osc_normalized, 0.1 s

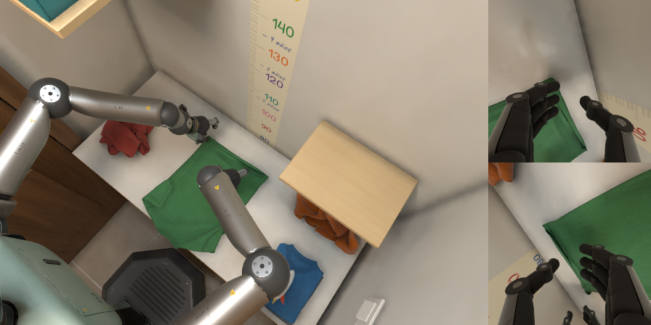R 625 -61 113, 45 0 -89, -83 37 -42, 32, tips 0 -26 145, 23 24 147, 0 24 146, -23 24 147. L 713 147 102, 45 -2 -89, 82 -38 42, 31, tips 0 25 145, 23 -24 147, 0 -24 147, -23 -24 147. Base. Camera 371 -287 1176, 28 21 -94, 62 -78 1

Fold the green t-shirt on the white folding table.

[-0.099, 0.060, 0.001, 0.023, 0.034, -0.093, 0.50, 0.000, 0.000, 0.000, 0.000, 0.000, 0.000, 0.000, 0.000, 0.000, 0.000, 0.000, 0.000, -0.024, 0.005, -0.003, 0.029, 0.049, -0.081, 0.50, 0.000, 0.000, 0.000, 0.000, 0.000, 0.000, 0.000, 0.000, 0.000, 0.000, 0.000, 0.000, 0.000, 0.000, 0.000]
